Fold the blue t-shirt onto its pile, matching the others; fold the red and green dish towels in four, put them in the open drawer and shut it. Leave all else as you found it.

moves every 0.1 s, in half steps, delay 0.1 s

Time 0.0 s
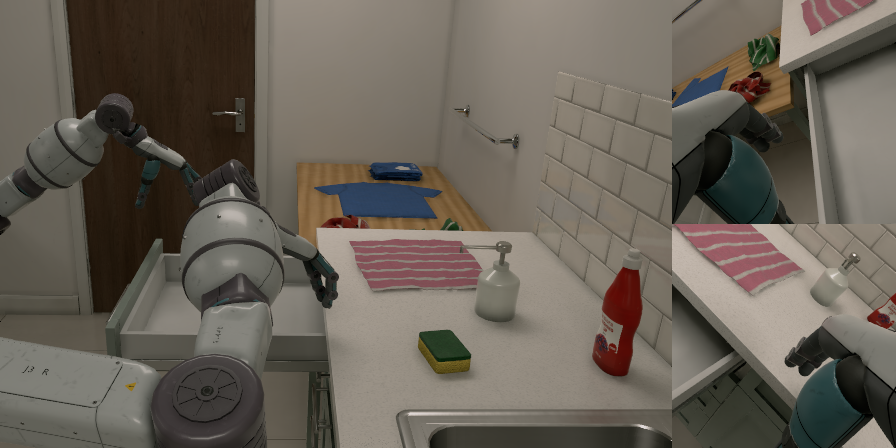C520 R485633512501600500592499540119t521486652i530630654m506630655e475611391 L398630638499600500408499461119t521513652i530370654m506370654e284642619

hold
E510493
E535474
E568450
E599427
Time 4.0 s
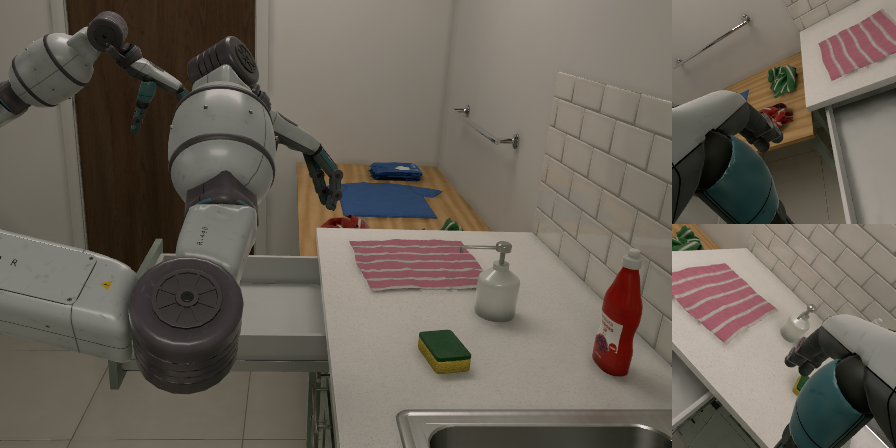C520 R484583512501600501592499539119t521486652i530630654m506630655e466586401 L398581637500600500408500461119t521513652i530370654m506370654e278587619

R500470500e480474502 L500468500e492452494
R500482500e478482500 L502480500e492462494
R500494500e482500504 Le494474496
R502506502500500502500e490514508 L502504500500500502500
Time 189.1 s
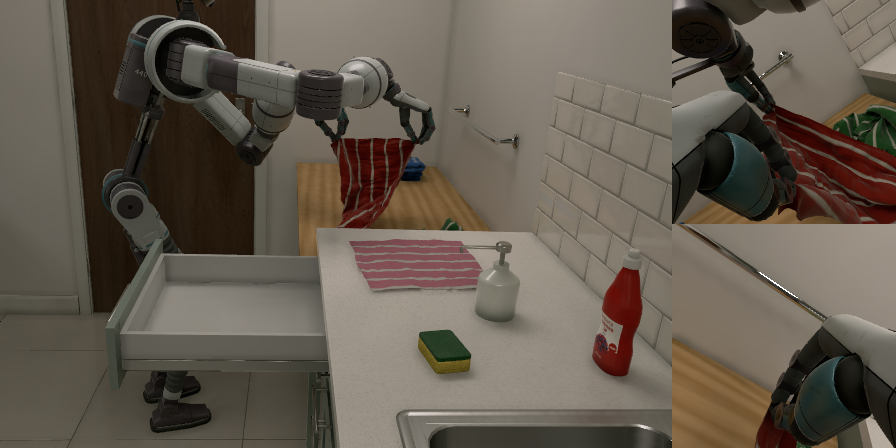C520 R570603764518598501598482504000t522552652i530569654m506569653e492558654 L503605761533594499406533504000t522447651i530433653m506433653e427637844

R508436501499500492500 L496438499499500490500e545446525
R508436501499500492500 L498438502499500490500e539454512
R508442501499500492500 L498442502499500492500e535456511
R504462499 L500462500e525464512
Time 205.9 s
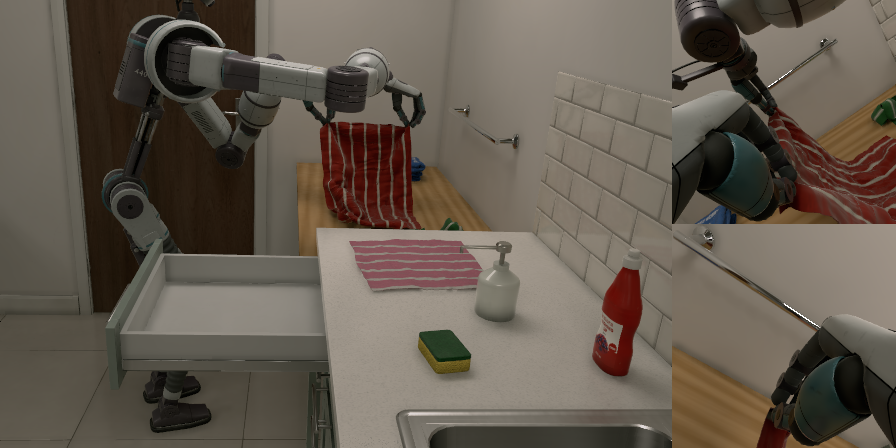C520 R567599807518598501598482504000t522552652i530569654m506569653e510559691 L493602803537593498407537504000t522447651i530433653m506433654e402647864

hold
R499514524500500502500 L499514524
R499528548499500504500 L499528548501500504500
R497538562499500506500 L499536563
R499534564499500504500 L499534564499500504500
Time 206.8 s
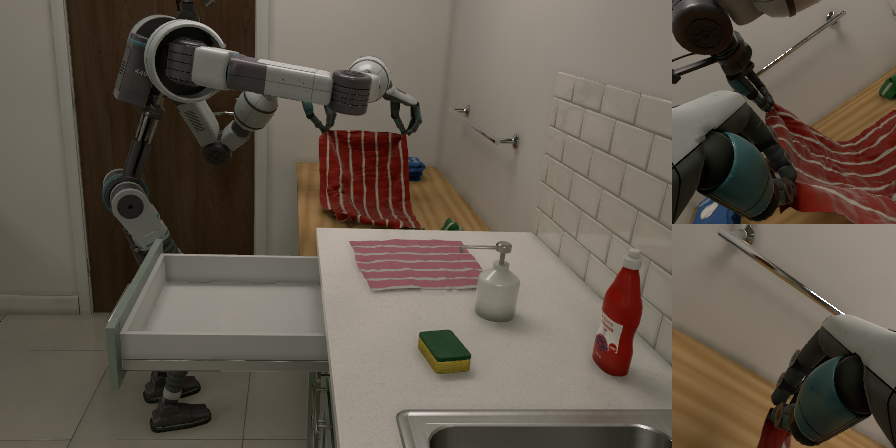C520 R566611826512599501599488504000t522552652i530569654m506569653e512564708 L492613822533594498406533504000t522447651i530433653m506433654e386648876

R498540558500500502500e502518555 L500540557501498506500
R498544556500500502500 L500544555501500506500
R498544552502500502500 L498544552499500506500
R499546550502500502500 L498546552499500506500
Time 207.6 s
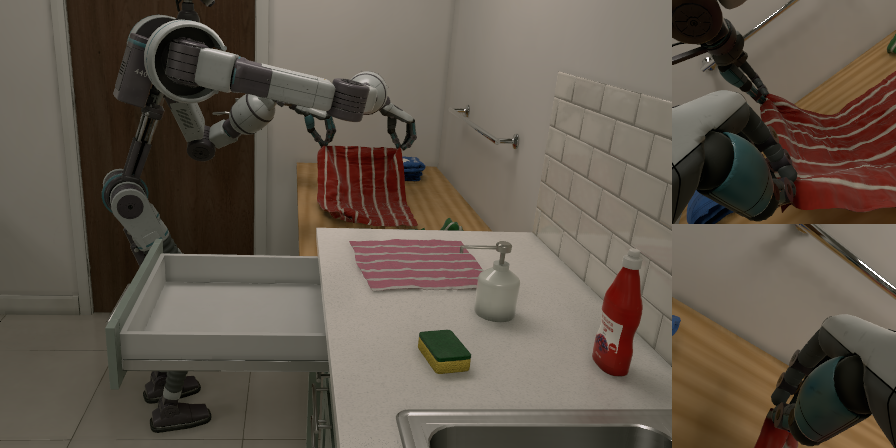C520 R565630849507600500600493504000t522552652i530569654m506569653e511573732 L491632845523597499403523504000t522447651i530433653m506433654e367646887

R499554550502498502500 L499554550499500508500
R499560546501500504500 L499558548501500508500
R498562544501500504500e484524552 L501558547501498508500
R497560546499500504500 L499562546501498508500
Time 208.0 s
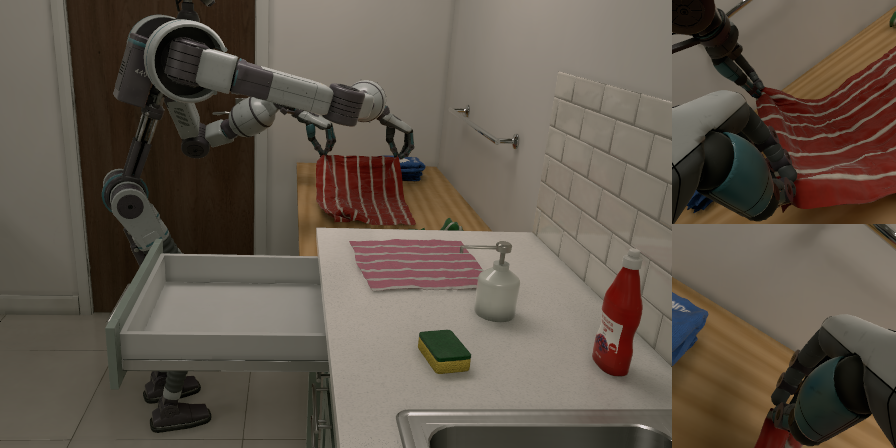C520 R565642859503600500600497504000t522552652i530569654m506569653e508578744 L491643856517599499402517504000t522447651i530433653m506433654e360644890

R497560546 L499562546501500508500
R497562546502500502500 L499560546501500508500
R498556540 L500554540501500508500
R499548532 L499550532
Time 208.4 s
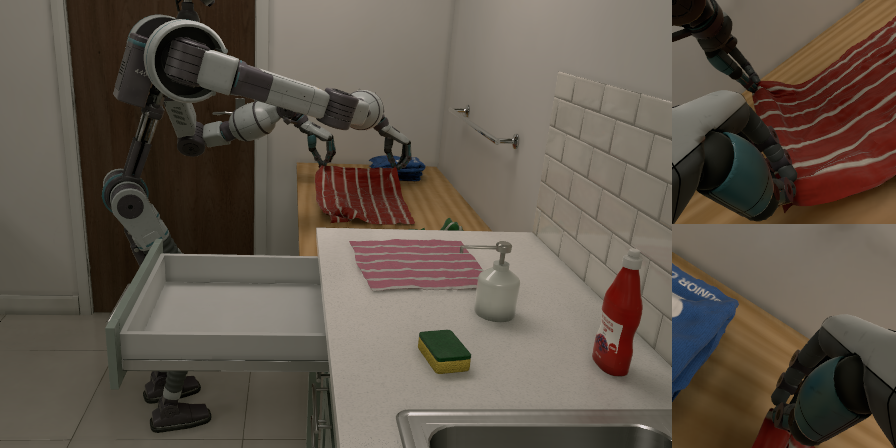C520 R564655869500600500600500504000t522552652i530569654m506569653e504584756 L491657866511599500401511504000t522447651i530433653m506433654e355643892

R500544526e482514540 L500546528501500504500
R499542524e484514538 L498542526499500504500
R499526518 L499526518
R499512506500500500500
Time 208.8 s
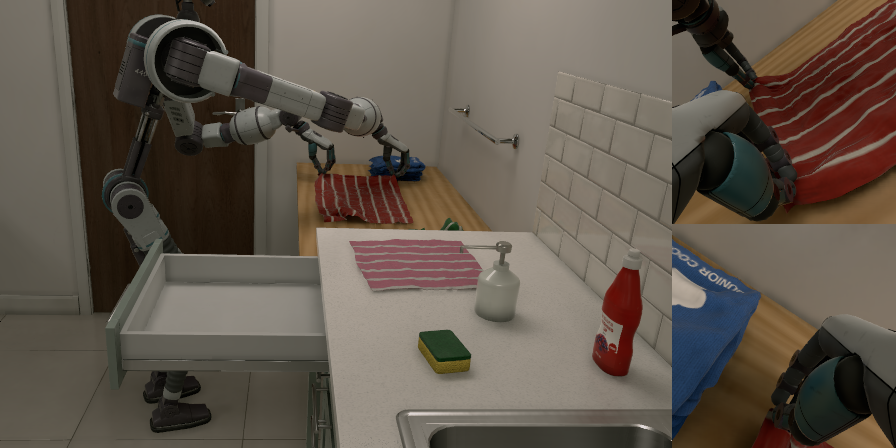C520 R564664875500600500600500504000t522552652i530569654m506569653e499587765 L490666872507600499400507504000t522447651i530433653m506433653e353643893

hold
L501498496502500500500
hold
hold
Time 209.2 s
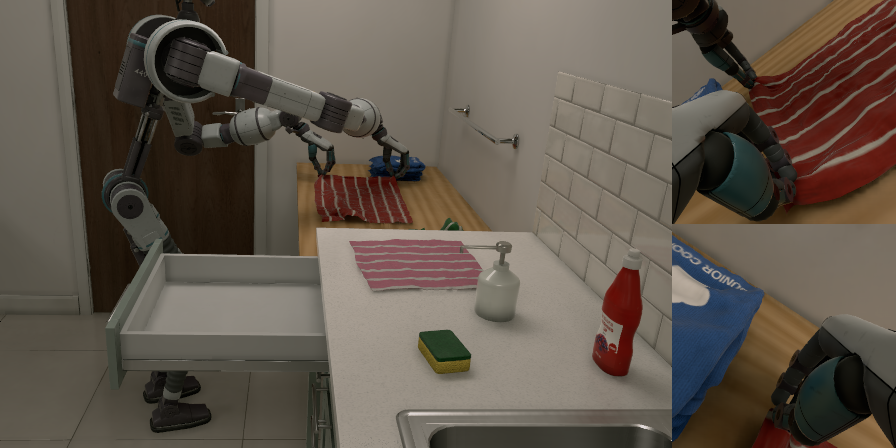C520 R564664875500600500600500504000t522552652i530569654m506569653e499588766 L490667872507600500400507504000t522447651i530433653m506433653e352643893

hold
hold
hold
R499476492502500500500 L499476492502500498500
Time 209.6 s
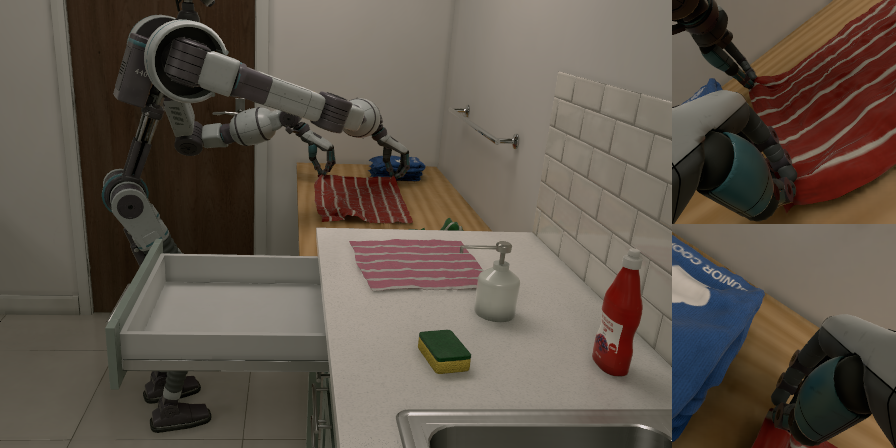C520 R564664875500600500600500504000t522552652i530569654m506569653e499588766 L490667872507600500400507504000t522447651i530433653m506433653e353643893

R500454484506500501500 L500454484505500495500
R502444474508500499500 L502444476507498493500
R501450468508500501500 L499450467507498495500
R501452466508500501500e524480445 L501452464507500495500
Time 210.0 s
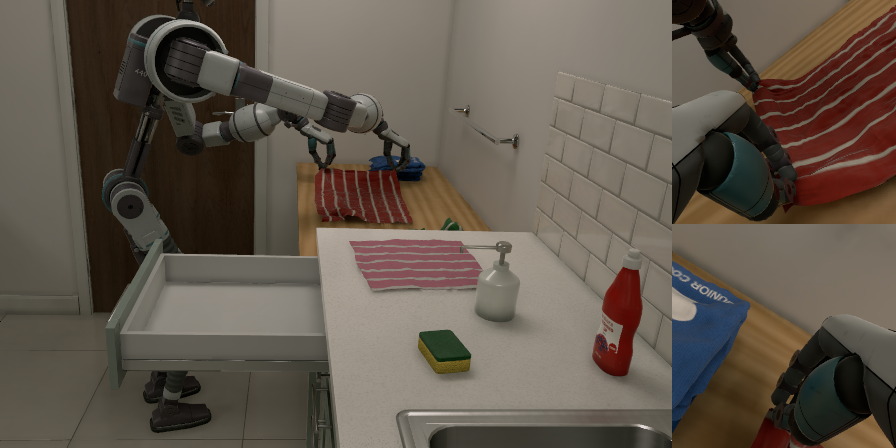C520 R564656871501600504600499504000t522552652i530569654m506569653e502586759 L491658868511599503401511504000t522447651i530433653m506433653e354643893

R501452464508500501500 L501454464507500495500
R502456460506500501500 L502456460507500495500
R501460454506500503500 L503458454507500495500
R501460450508500503500 L504460448508498497500
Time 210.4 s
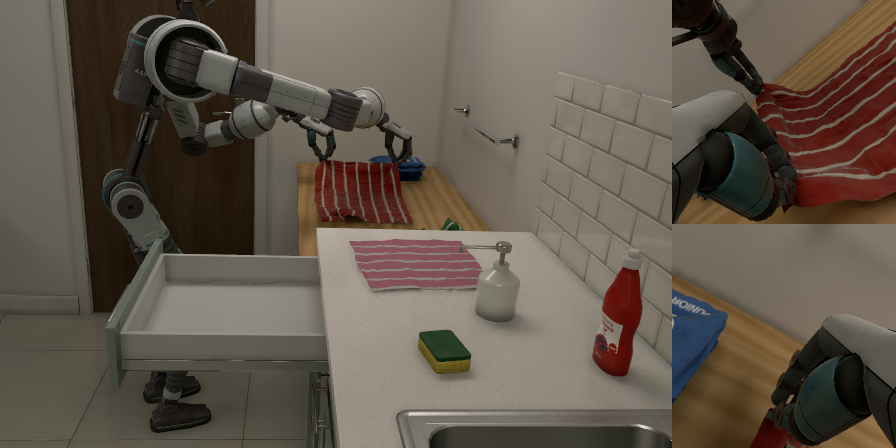C520 R564646864501600509600499504000t522552652i530569654m506569653e507583746 L491648860515598509401515504000t522447651i530433653m506433653e358643892

R502464446508500501500 L502464446508498497500
R502468444506500501500e512486429 L502466442507498497500
R502468442506500501500e510484429 L503468440507500497500
R501470437506500501500e505488424 L503472438507500497500
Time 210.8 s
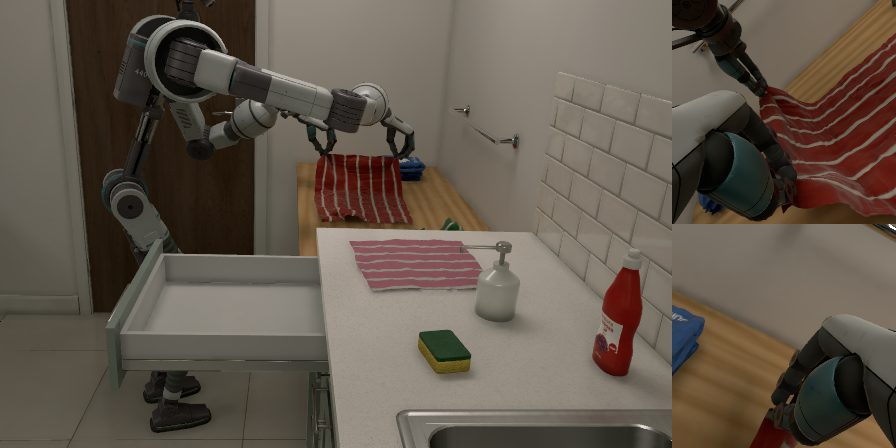C520 R564638852500599515600499504000t522552652i530569654m506569653e510581731 L492640849518597514402517504000t522447651i530433653m506433653e366646888

R501472436508500503500e501492421 L503472436507498497500
R504478432508500503500e499494421 L502478432507498497500
R504484430506500501500e495496421 L505482428508500497500
R504484428506500501500e493496420 L504484428508498497500
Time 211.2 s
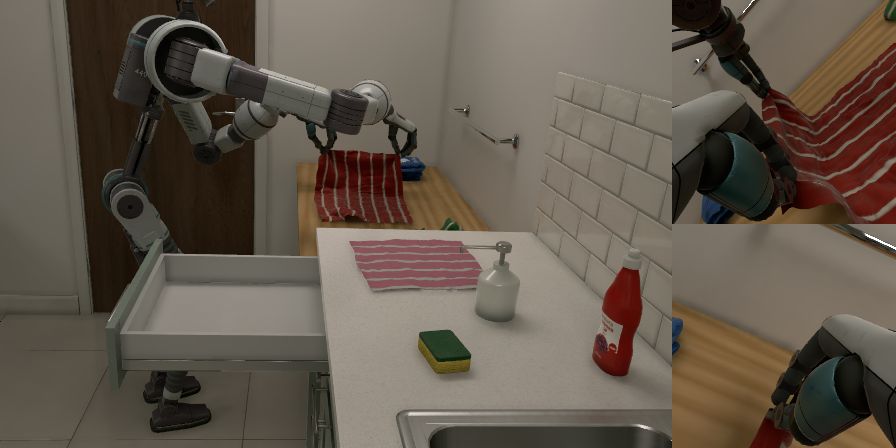C520 R565633838500598520600499504000t522552652i530569654m506569653e510579715 L492635835520596519402520504000t522447651i530433653m506433653e375648881

R505486428508500501500e490496420 L505486428506498499500
R505494426508500503500e486498419 L503494426506500499500
R505494426508498501500e483496421 L505494426508500499500
R505498426506500501500e481496422 L503498426508498499500
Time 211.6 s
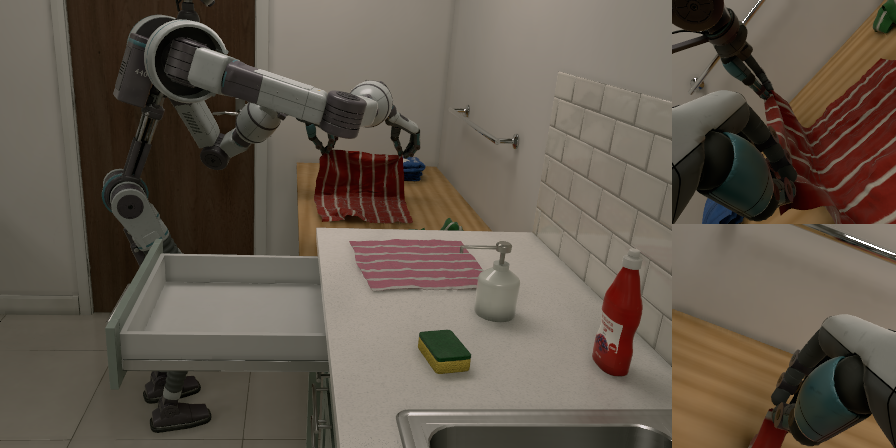C520 R566630823499597525600500504000t522552652i530569654m506569653e508578698 L493632820521595524402521505000t522447651i530433653m506433653e385650871

R505504426506500501500e479498424 L503502426506498501500
R505504426508500501500e475498424 L505506426506498501500
R505510426508500501500e473498425 L505510426508498501500
R504512428508500501500 L504512428508500501500
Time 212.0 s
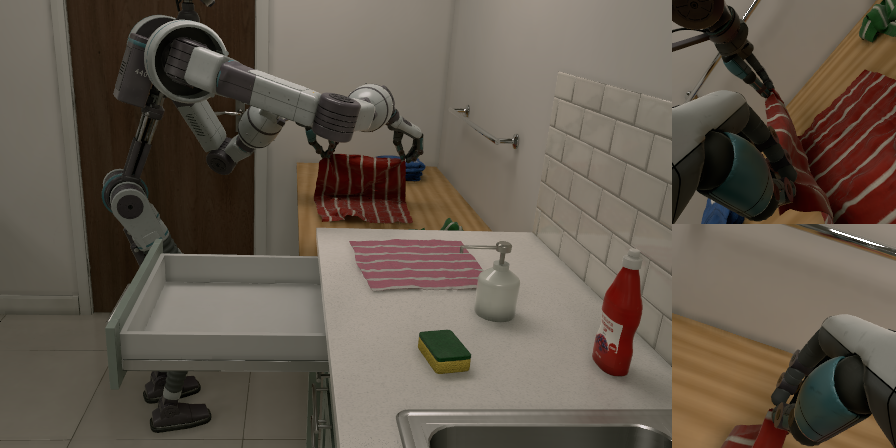C520 R566630807499595530600499504000t522552652i530569654m506569653e503578681 L494633804521593529402521504000t522447651i530433653m506433653e395652861

R503516428508500501500 L504516430506500501500
R504520430508500501500 L504520432506498501500
R504524432506500501500 L504524432508498501500
R504528434506500501500 L506526434508500503500
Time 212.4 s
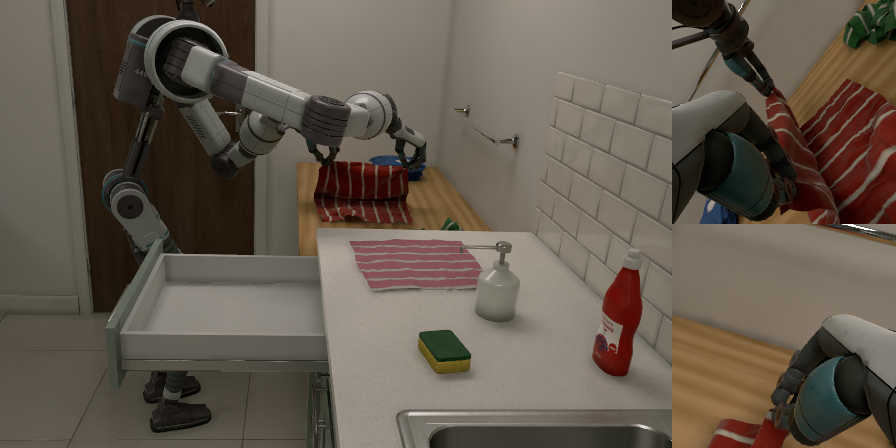C520 R567634792499594535600500504000t522552652i530569654m506569653e497578666 L495636789520592534402520504000t522447651i530433653m506433653e401653849

R505530436508500501500e467492447 L505530438508500503500e521500457
R505532440508500501500 L504532442506498503500e516498460
R502534444508500501500 L504534444506498503500
R502538446506500499500 L504538446506500503500
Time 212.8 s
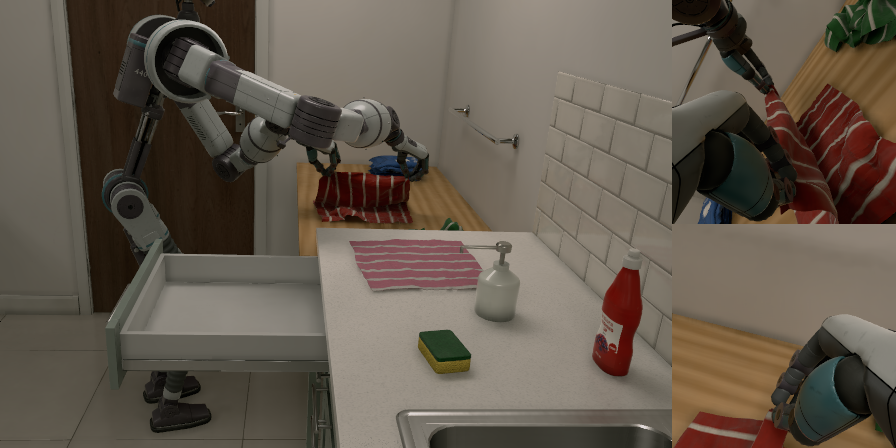C520 R568640780498592540600500505000t522552652i530569654m506569653e490577655 L496643776517590540402517504000t522447651i530433653m506433653e405653840

R504542448506500499500 L503542450508500503500e511500467
R503544454508500501500 L503542454507500505500e530486488
R502546458508500501500 L504544458507500505500e546472507
R504546462508500499500 L505546464505500505500e547470511
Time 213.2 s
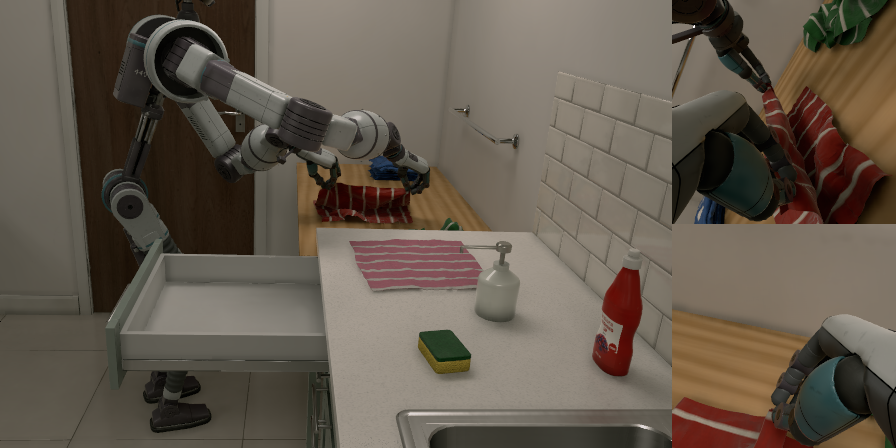C520 R569649769498589545600500505000t522552652i530569654m506569653e484577648 L496651766514588545401514504000t522447651i530433653m506433653e409653833

R503550468508500501500 L505548468505500505500e540472504
R502550472506500501500 L502550472505498505500e534476501
R502548476506500499500 L502550476505498505500e533476499
R501554478508502499500 L503552482505500507500e528478500
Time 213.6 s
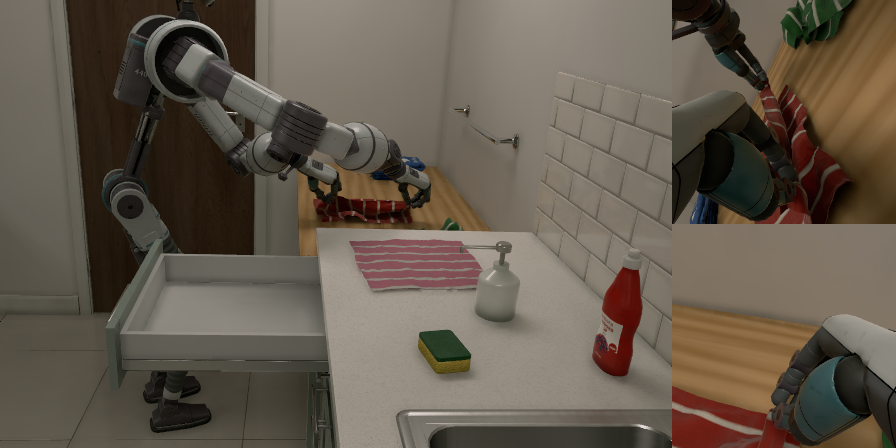C520 R569659763498587549600500505000t522552652i530569654m506569653e481579644 L497662759511586550401511504000t522447651i530433653m506433653e418646834

R500550484 L504548486505500507500e517488494
R499532492504500501500 L501530492
L499512496
hold
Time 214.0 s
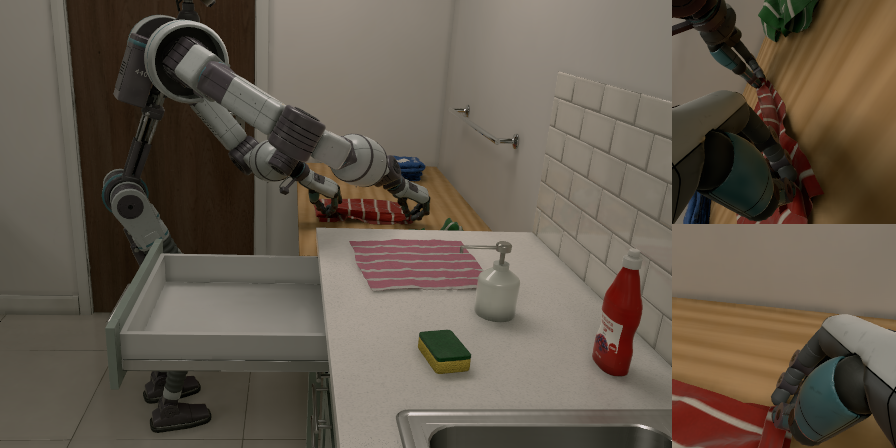C520 R569668760498585553600500505000t522552652i530569654m506569653e479582644 L498670757508585553400507504000t522447651i530433653m506433653e422644833

hold
hold
hold
R502500500
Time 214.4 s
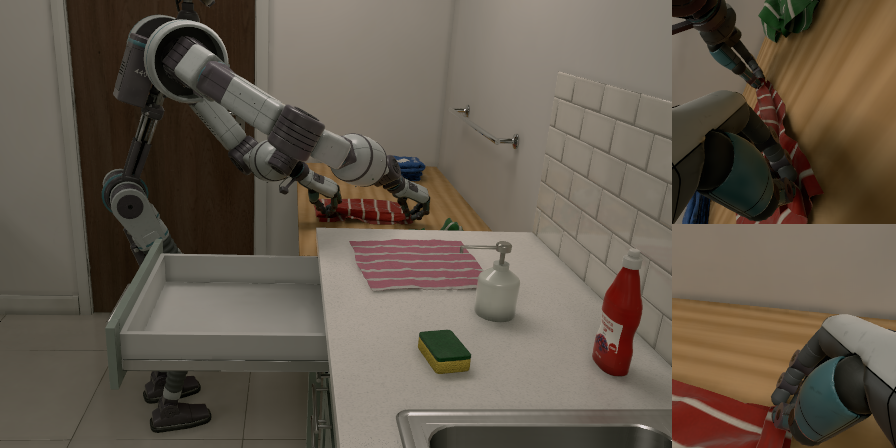C520 R569668760498585553600500504000t522552652i530569654m506569653e479582644 L497670757508585552400507504000t522447651i530433653m506433653e421644833

R502500498 L500500498
hold
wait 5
R502500502 L500500502502500500500i500504499
Rt501505498 Lt500499500i500502500m501500500
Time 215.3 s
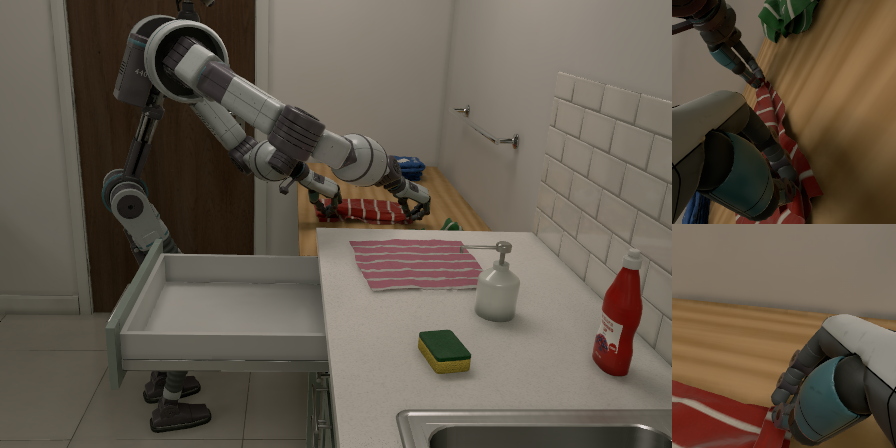C520 R570668760498585553600500504000t522552652i530569654m506569653e479582644 L497670757508585552400507504000t522447651i530433653m506433653e421644833

R502500502t501502499i500497499m500500501 L500500502t500505501i500498501m500497501
R502500500t500496501i500501500m500502501 L498498502t500508502i500496501m500496501
R504498503t500491502i500505501m500505502 Lt500511502i500494501m500493501
Ri500504501m500503501 L498500502t500505501i500498500m500497500
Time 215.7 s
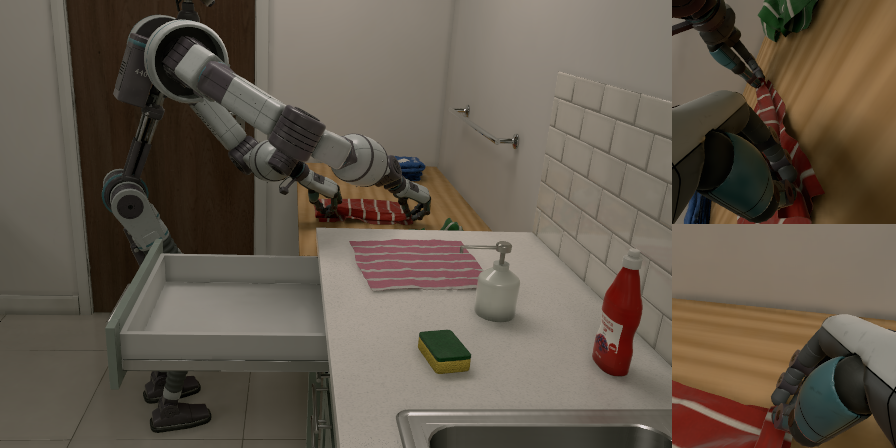C520 R570668761498585553600500504000t521551652i530569654m506570654e479582644 L497670757508584553400507504000t521451652i530431654m506431654e421644833

R502500502t500491501i500506501m500505501 L498500502t500505500i500496500m500496500
R502500502t500497500i500501500m500501500 L498500502t500501500i500499500m500499500
Rt500496500i500503500m500504500 Lt500505500i500495500m500496500
R502500502t500499500i500501500m500501500 L498500502t500502500i500498500m500498500
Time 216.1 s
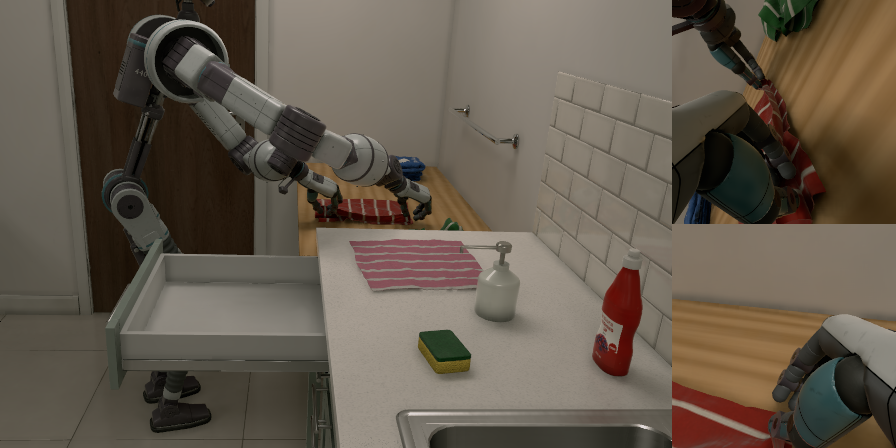C520 R571668761498585553600500505013t521541653i530575655m506575655e480583645 L497670758508584553400507504011t521458653i530426654m506426654e421644834

R504500503t500496500i500504500m500504500 Lt500505500i500495500m500495500
Rt500499500i500501500m500501500 L498500502t500501500i500499500m500499500
R502498502t500496500i500504500m500504500 Lt500504500i500496500m500496500
R502500502t500499500i500501500m500501500 L498498502t500502500i500499500m500499500
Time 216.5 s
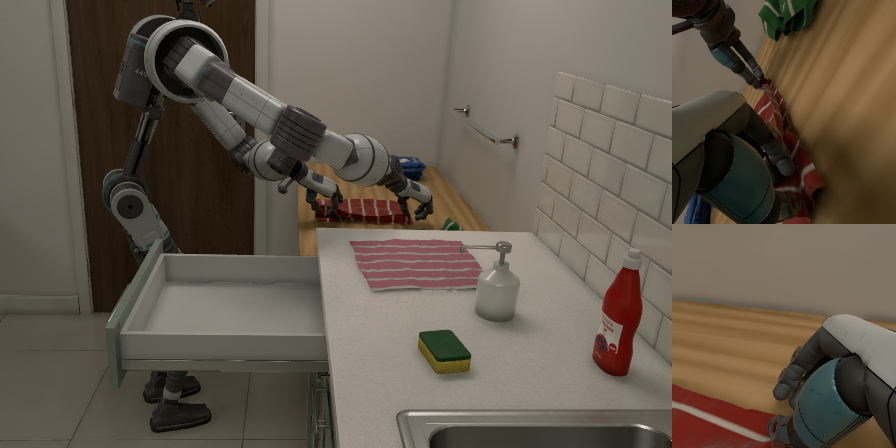C520 R571667761498585553600500504019t521538653i530578655m506578655e480583645 L496670758508584553400507504019t521462653i530422654m506422654e421644834

Rt500496500i500504500m500504500 L498498502t500505500i500495500m500495500
R502498502t500495500i500505500m500505500 L500498502498500500500t500505500i500495500m500495500
R501486504492500499500 L500488502492500501500e504494515
R501476504484500500500 L499476504486502500500e506490525
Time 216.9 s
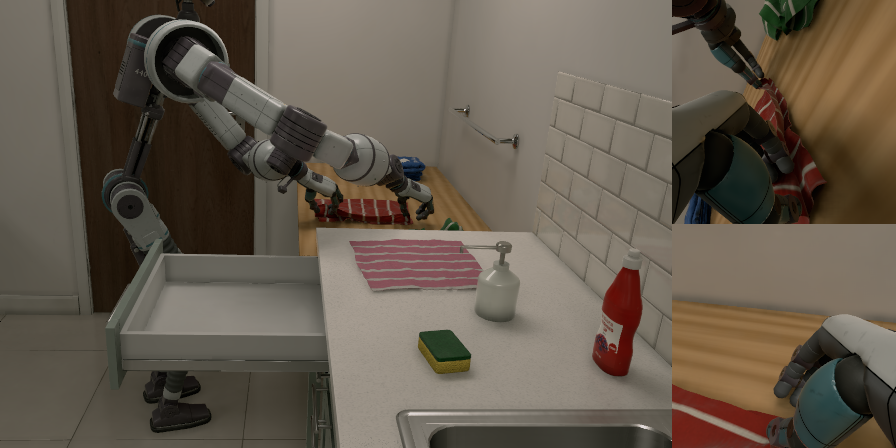C520 R571667762498585553600500504026t521535653i530581655m506582655e480583645 L496669758508585552400507504028t521466653i530418654m506418654e421644835

R501470504482500499500 L499470504482502499500e500494526
R499472504482500499500 L499472506480500501500
R499470504480500499500 L499472504480500501500
R500474502482500499500 L500472502484502502500
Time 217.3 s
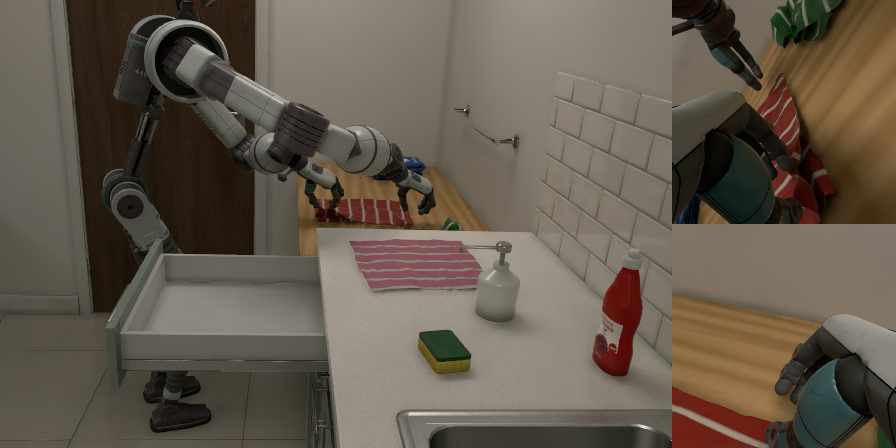C520 R572662762499590543600500504032t521532653i530584655m506584655e482580647 L496664759508591542400507504032t521468653i530416654m506416654e420643839

R500484502488500500500 L500484502490502501500
hold
hold
hold
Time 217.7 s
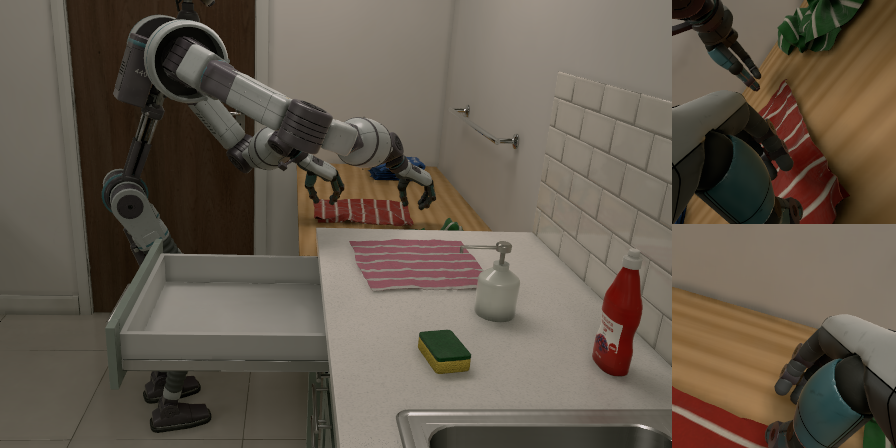C520 R571659762499594534600500504032t521532653i530584655m506584655e484579648 L496661759508594534400507504032t521468653i530416654m506416654e419644841

hold
hold
R484496500496498499500t500499500i500501500m500501500 L515496524496500501500t500502500i500499500m500499500
R468492497490498499500t500496500i500504500m500504500 L529492549492500503500t500505500i500495500m500495500
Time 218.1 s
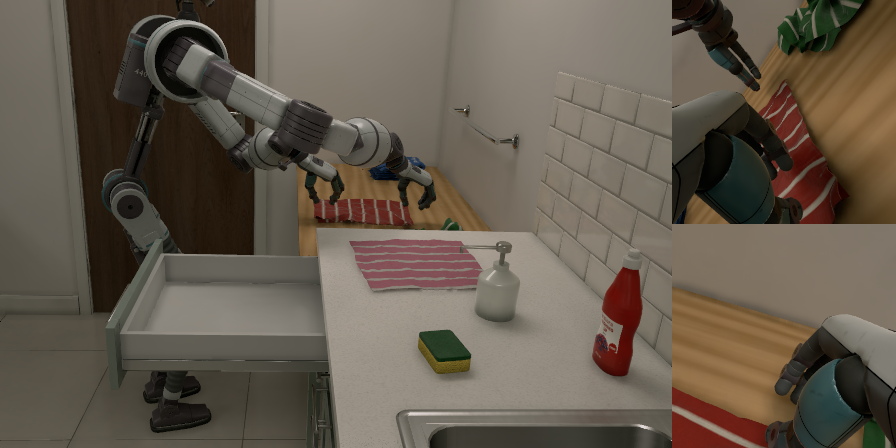C520 R572659762499594534600500504032t521532653i530584655m506584655e484579648 L496661758508594534400507504032t521468653i530416654m506416654e419644841

R460490496488498500500t500493500i500506500m500506500 L535488562488500502500t500506500i500494500m500494500e490490553
R460492498488496500500 L533488561488500500500m500495500
R460492498488496500500i500503500 L534488560488500500500
R460494498490496501500e499488494 L534492558488502500500
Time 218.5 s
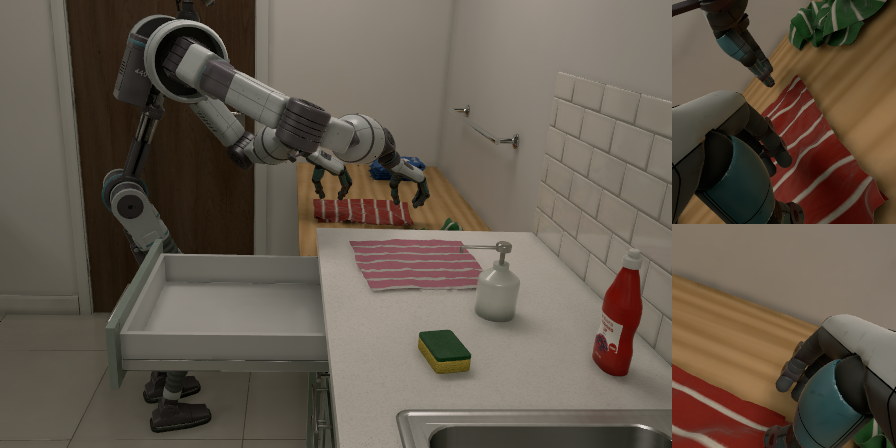C520 R564657761499596527600499506043t521527653i530589655m506589655e483577646 L503659770507596527400506504043t521473653i530410654m506410654e417643850

R462492496490498501500 L536490558490502501500
R462490496488498500500 L534490560490500501500
R462490498488496500500 L534488560488500500500e490486541
R460494498488496500500 L534492560488500500500e490486541
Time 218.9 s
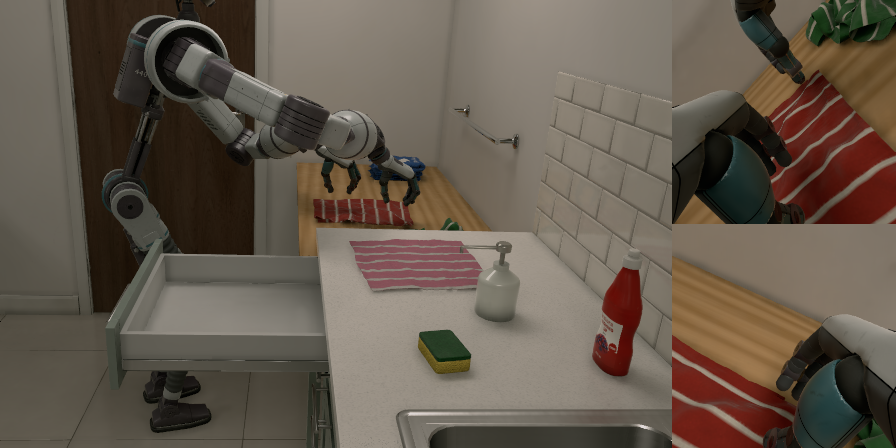C520 R556655760499598519600499508045t521525653i530590655m506590655e482575644 L510657781506598519400506504044t521474653i530410654m506409654e414641859

R457502502490496499500 L535500554490500501500
R453512505490494499500 L533514547490500503500
R450516507490494499500 L536516544490500503500
R448516507490494499500 L536516546492498501500
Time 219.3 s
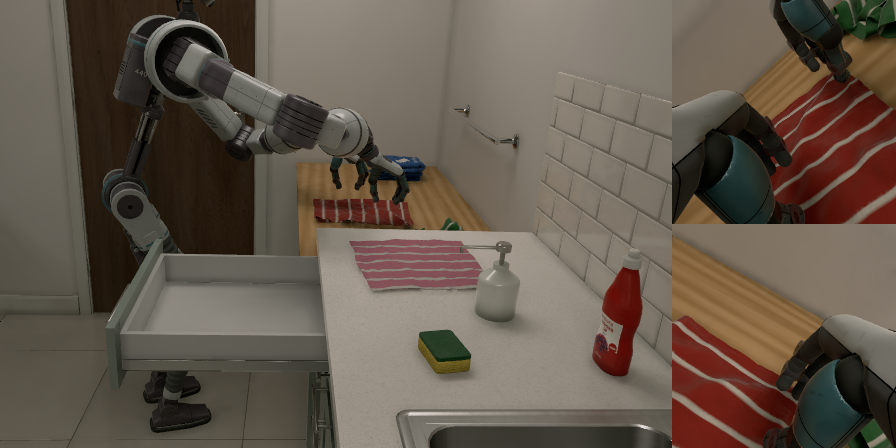C520 R546655760500599511599499511045t521525653i530590655m506590655e481575644 L517657792505599511400505504044t521474653i530410654m506409654e412639866

R448518507490494497500 L534518545492498501500
R448518507490494497500 L534518543490500501500
R448516509492494499500e503506507 L536518546490500501500e495490521
R452514507492494499500e505504507 L532516543492498501500
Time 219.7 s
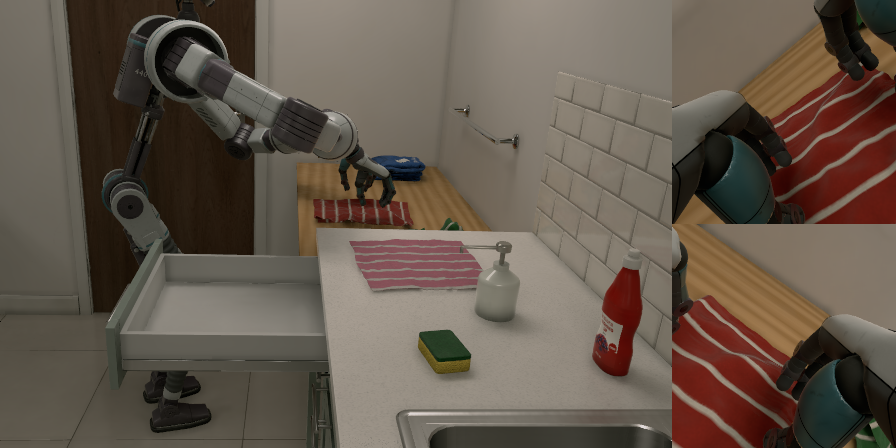C520 R536659761502600504599497516045t521525653i530590655m506590655e481578644 L524661802503600504400503503044t521474653i530410654m506409654e410639870

R473508504 L520508527
R490504503 L507504507498500500500
hold
L498500500
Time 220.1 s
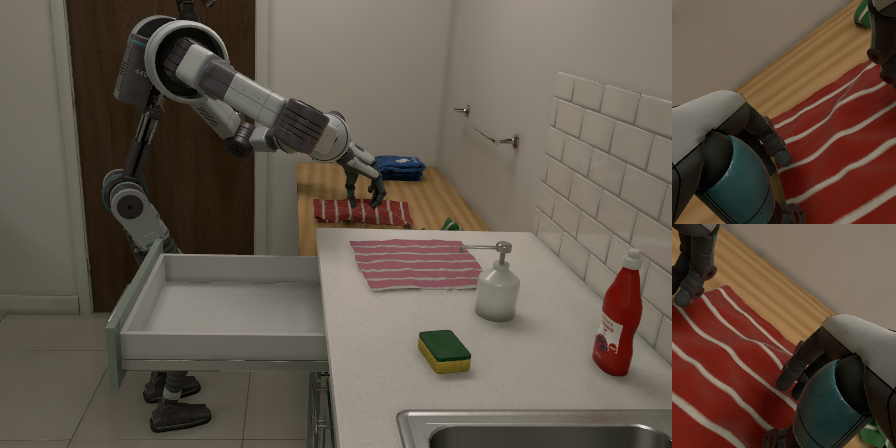C520 R529661762503600501598497518045t521525653i530590655m506590655e482578645 L529663808503600500400503502044t521474653i530410654m506409654e410637872

hold
R502500500498500500500
hold
hold
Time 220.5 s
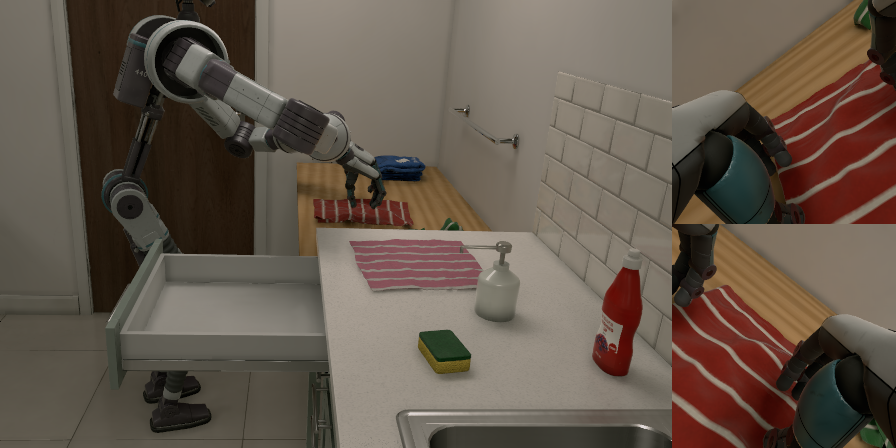C520 R529661761503600501598497518045t521525653i530590655m506590655e482578645 L529663808503600500400503502044t521474653i530410654m506409654e410637873

hold
R498518498 L500516500
R498534500 L500534500
R500544500 L500544500
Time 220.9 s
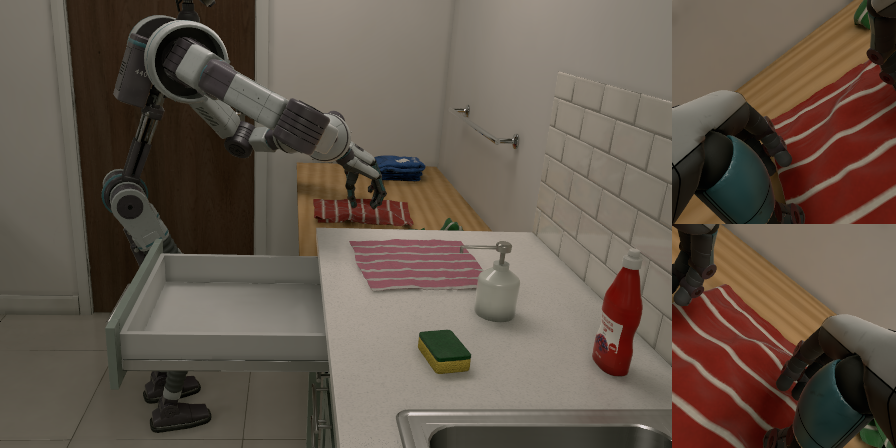C520 R529662761503600500598497518045t521525653i530590655m506590655e482579645 L529664808503600500400503502044t521474653i530410654m506409654e410638872

R500540500 L500538500
R500528500 L500528500
R498518500 L500518500
R500512500 L500510500
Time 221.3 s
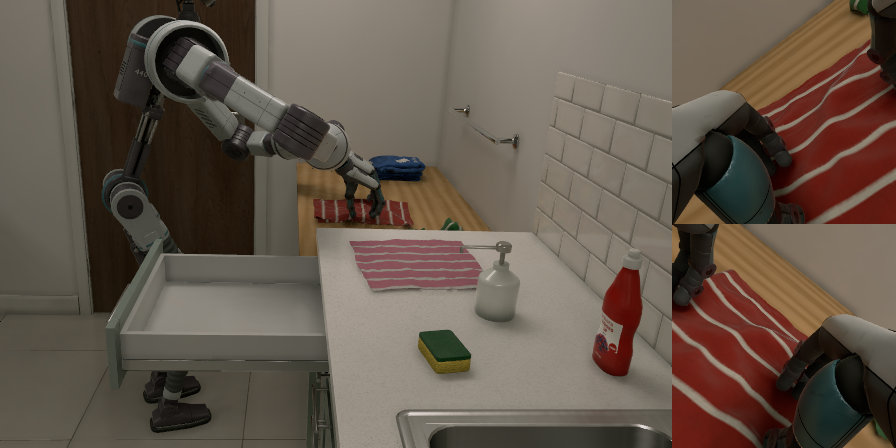C520 R529670761503600500598497518045t521525653i530590655m506590655e482582647 L529672807502600500400502503044t521474653i530410654m506409654e407640871

R500512500 L500512500
R500510500 L500510500
R500510500 L500510500
hold
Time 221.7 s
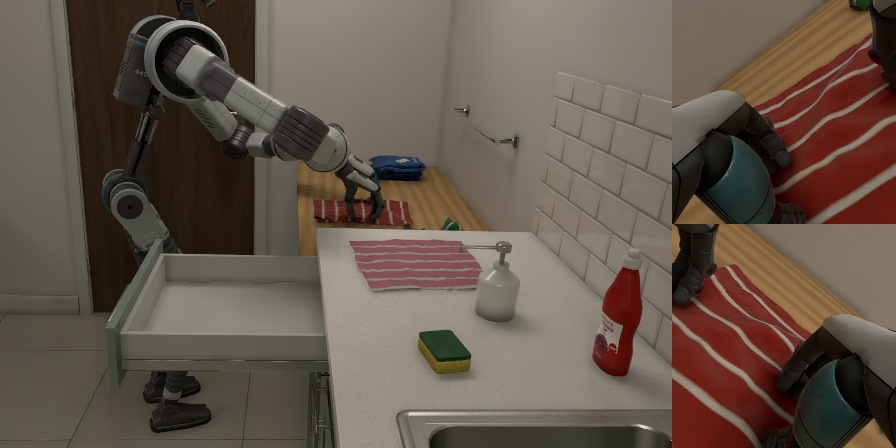C520 R529672761503600500598497518045t521525653i530590655m506590655e482584647 L529674808503600500400503503044t521474653i530410654m506409654e407641871

Rt501500500m500501500 L500504500
Lt501501500
hold
Rt501502500i500498500m500498500 Lt501499500i500501500m500502500
Rt501504500i500497500 Lt501497500m500501500
Rt501509499i500495499m500497499 Lt501493500i500503500m500502500
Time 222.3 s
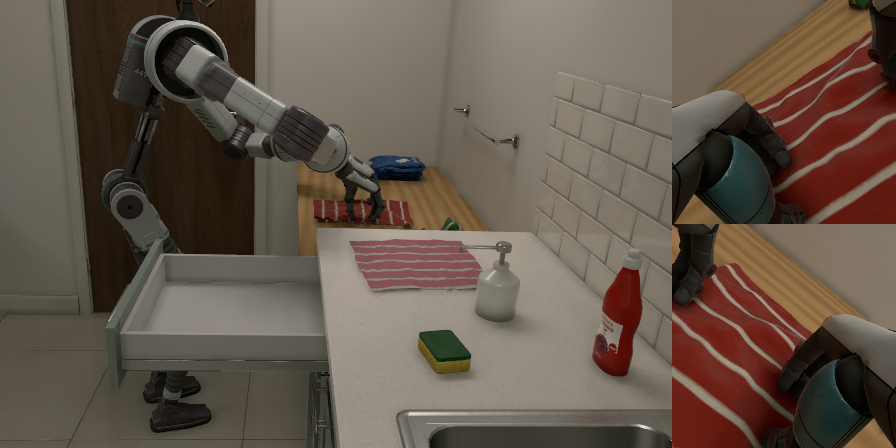C520 R529673761503600500598497518045t521525653i530590655m506590655e482584647 L529675808503600500400503503044t521474653i530410654m506410654e406641871

Rt501513498i500493499m500496499 Lt501489498i500506499m500503499
Ri500493499m500496499 Lt501488498i500506499m500504499
Rt501508498i500495499m500496499 Lt501490498i500506499m500504499
Rt500504500i500497500m500497500
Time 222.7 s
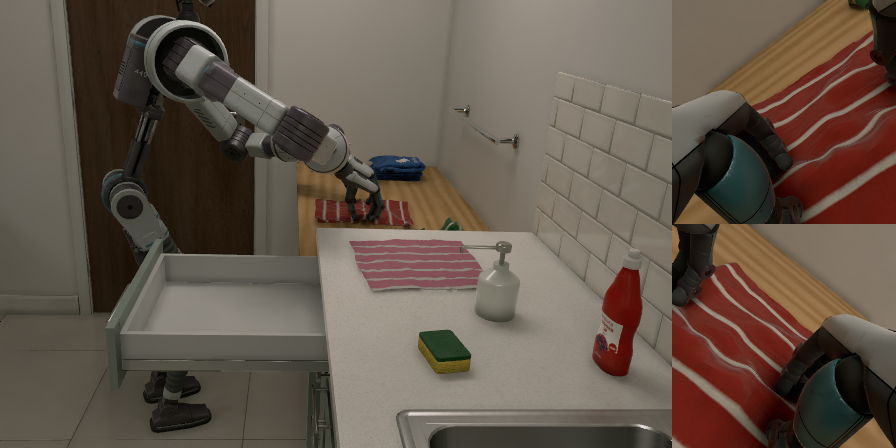C520 R529673761503600500598497518028t522536652i530583654m506586654e482584647 L529675808503600500400503503030t522465652i530415654m506413654e406641870

Rt500504500i500497500m500497500 Lt500496500i500503500m500503500
R500502500i500497500m500497500 Lt500497500i500503500m500503500
Rt500504499i500496499m500496500 L500502500t500497500m500503500
Rt500504499i500496499 Lt500497500i500504500m500504500
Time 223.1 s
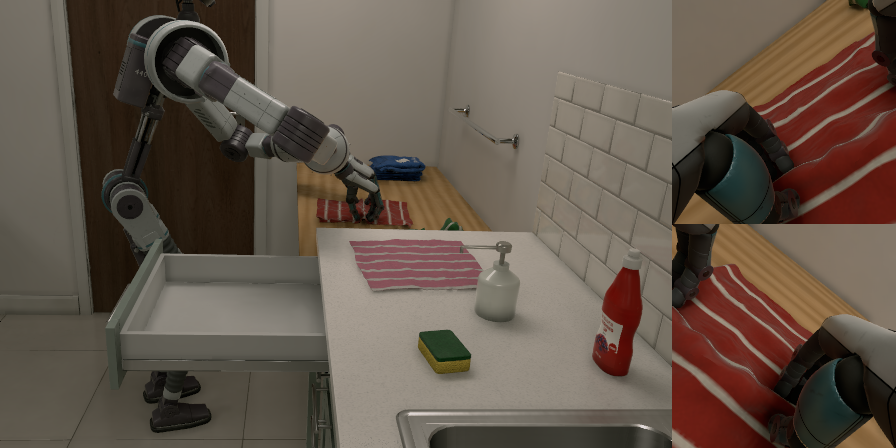C520 R529673761503600500598497518020t522541651i530579654m506583653e482584647 L529675808503600500400503503020t522458651i530420653m506416653e406641871

Rm500497500 Lt500497500
Rt500503500i500497500 Lt500496500i500503500m500503500
Rt500503500m500498500 Lt500496499i500503499m500503499
Rt500503500i500498500m500498500 Lt500496499i500504499m500503500
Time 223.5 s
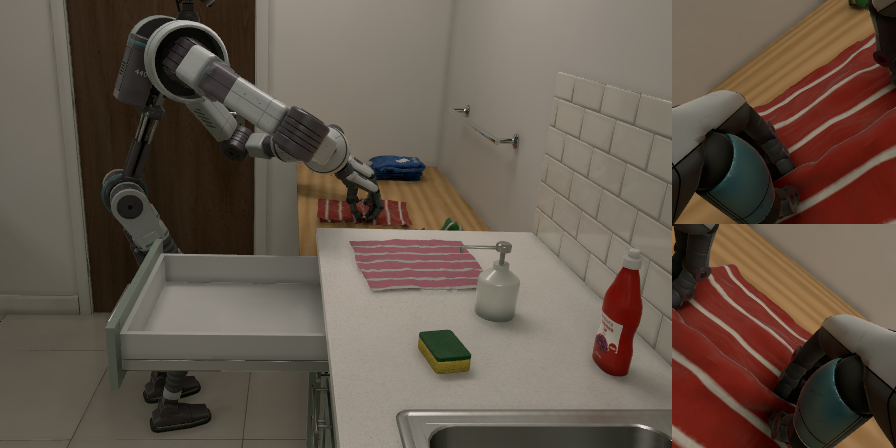C520 R529673761503600500598497518014t522544651i530576653m506579653e482584647 L529675808503600500400503503014t523455651i530423653m506420653e406641870

R500504500t500503500i500497500m500497500 Lm500503500
Rt500504500m500497500 L500502500
Rt500504499i500496499m500497500 Lt500497500m500502500
Rt500504499i500496499m500497500 Li500502500
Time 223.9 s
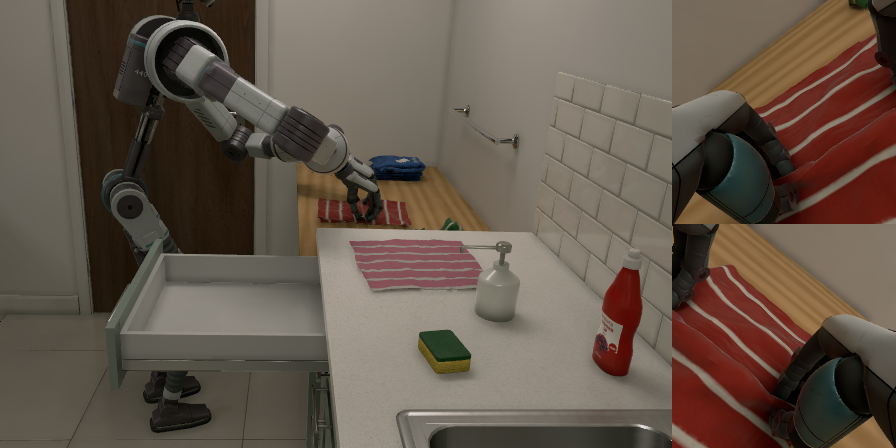C520 R529673762503600500598497518010t522545651i530574653m506577653e482584647 L529675808503600500400503503008t523453651i530426653m506423653e406641870

Rt500504499i500496499m500497500 Lm500502500
Lt500497499i500503500m500502500
Rm500498500 Lt500496499m500503500
Rt500503499i500497500m500498500 Li500503500
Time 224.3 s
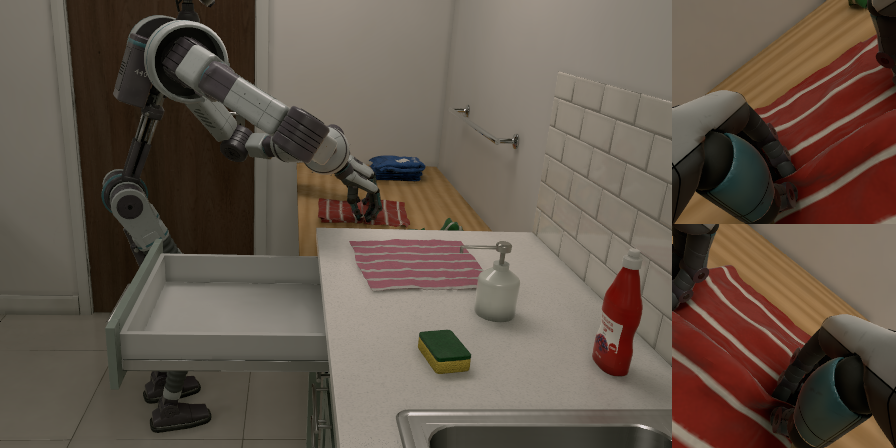C520 R529673762503600500598497518004t522548651i530571653m506574653e482584647 L529675808503600500400503503004t523451651i530428653m506425653e406641870

Rt500504499 L500504500
Lt500497499m500502499
Ri500496499m500498500 Lt500496499i499503499m500503499
Rt500505499
hold
Rm500498500
Ri500496499
Rt500506498m500497499
hold
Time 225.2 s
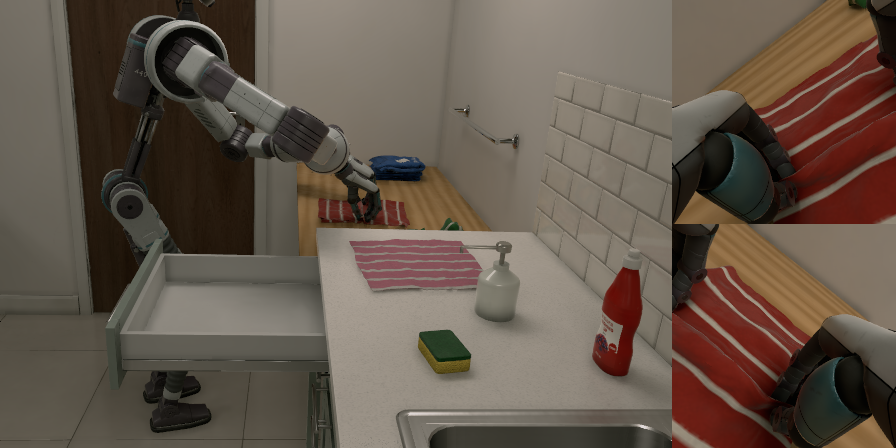C520 R529673762503600500598497518002t523548651i530570654m506572653e482584647 L529675808503600500400503503001t523450651i529429653m506428653e406641870

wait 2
R500500498 L502498500
R500494498 L502492500
R500490500 L500488500t500496499
R500488500i499495498 L500486500i500504499
R500488500 L500488500m500501500
